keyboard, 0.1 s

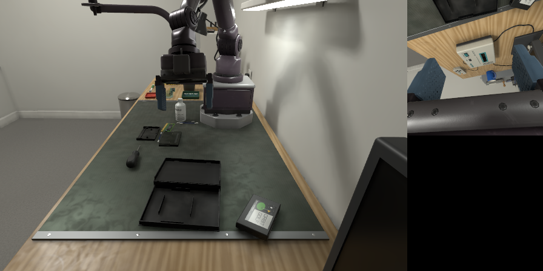R -38 167 482, 4 90 -44, 100 -7 -6, 94. Camera 1147, 1 45 89, 100 -1 0

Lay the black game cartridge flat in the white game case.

> d13 f6 s16 k3 e7 l5
